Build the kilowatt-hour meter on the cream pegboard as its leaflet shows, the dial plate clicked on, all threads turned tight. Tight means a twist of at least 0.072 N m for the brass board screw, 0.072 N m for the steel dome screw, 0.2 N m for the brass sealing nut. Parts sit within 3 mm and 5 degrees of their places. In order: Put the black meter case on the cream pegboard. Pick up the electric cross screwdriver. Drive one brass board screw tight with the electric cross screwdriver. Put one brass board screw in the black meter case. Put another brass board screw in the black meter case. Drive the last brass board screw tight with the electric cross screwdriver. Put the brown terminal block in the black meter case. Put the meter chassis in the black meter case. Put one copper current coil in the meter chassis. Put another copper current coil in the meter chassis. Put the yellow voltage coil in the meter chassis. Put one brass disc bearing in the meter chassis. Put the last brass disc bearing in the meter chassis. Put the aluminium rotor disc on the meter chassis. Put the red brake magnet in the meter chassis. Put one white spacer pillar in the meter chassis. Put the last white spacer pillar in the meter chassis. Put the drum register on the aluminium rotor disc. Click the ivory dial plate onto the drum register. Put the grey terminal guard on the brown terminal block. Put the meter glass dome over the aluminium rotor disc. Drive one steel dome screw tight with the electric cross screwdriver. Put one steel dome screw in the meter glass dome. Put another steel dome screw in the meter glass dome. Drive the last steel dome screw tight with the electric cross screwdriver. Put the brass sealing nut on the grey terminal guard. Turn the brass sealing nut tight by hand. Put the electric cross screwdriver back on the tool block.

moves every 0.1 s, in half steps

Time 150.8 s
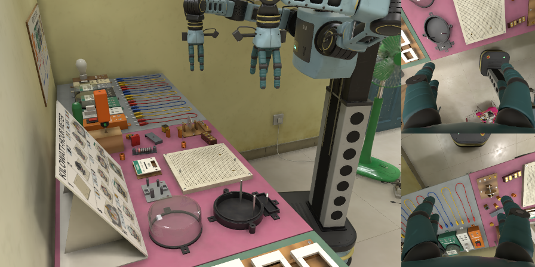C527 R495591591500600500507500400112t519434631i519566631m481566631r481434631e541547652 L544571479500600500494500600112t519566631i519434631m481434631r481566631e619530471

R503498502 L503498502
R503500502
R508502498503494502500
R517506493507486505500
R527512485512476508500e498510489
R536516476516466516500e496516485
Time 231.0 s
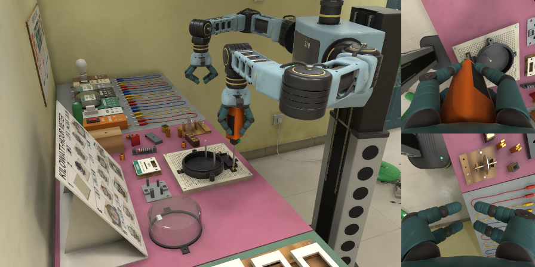C527 R500611584500600500400500491017t519483609i519517610m481516609r481484609e554558638 L525613483500600500400500498020t519518630i519482630m481483630r481517630e552559411

Li503543466m503542468r503457466
Li503543466m503543468r503457466
Li503543466m503543468r503457466
Li503543466m503542468r503457466
L503502499i503543466m503542468r503457466
L503504499i503543466m503542468r503457466
L503506499i503543466m503542468r503457466
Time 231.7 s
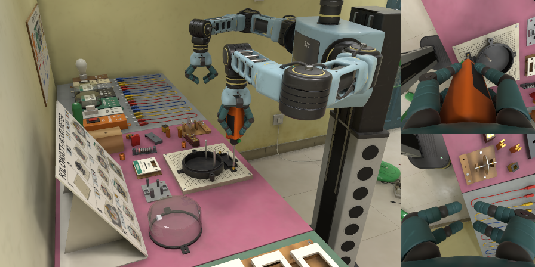C527 R500611584500600500400500491017t519483609i519517610m481516609r481484609e554558638 L526613483500600500400500498020t519518630i519482630m481483630r481517630e552559411

L501508498i503543466m503542468r503457466
Li503543466m503542468r503457466
Li503543466m503542469r503457467
Li503543466m503542469r503457467
Li503543466m503542469r503457467
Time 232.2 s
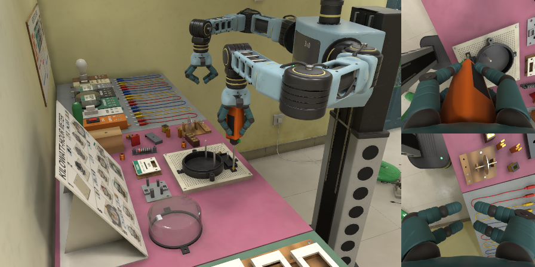C527 R500611584500600500400500491017t519483609i519517610m481516609r481484609e554558638 L525613483500600500400500498020t519518630i519482630m481483630r481517630e552559411

Li503543466m503543468r503457466
Li503543466m503543468r503457466
Li503543466m503542468r503457466
Li503543466m503542468r503457466
Li503543466m503542469r503457467
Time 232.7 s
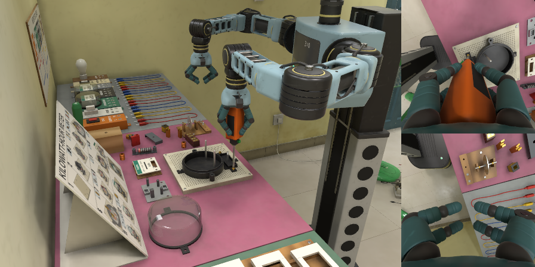C527 R500611584500600500400500491017t519483609i519517610m481516609r481484609e554558638 L525613483500600500400500498020t519518630i519482630m481483630r481517630e552559411

Li503543466m503542469r503457467
Li503543465m503543468r503457466
L503508499i503543465m503543468r503457466
Li503543466m503542468r503457466
Li503543466m503542468r503457466
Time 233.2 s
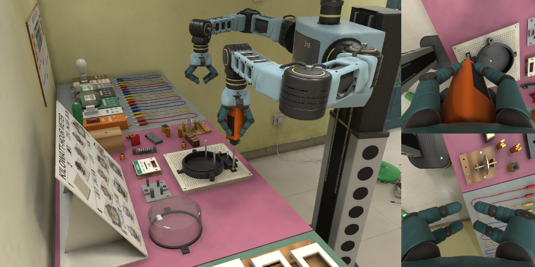C527 R500611584500600500400500491017t519483609i519517610m481516609r481484609e554558638 L526613483500600500400500498020t519518630i519482630m481483630r481517630e552559411

Li503543466m503542468r503457466
Li503543466m503542468r503457466
Li503543466m503542468r503457466
Li503543466m503542468r503457466
Li503543466m503542468r503457466
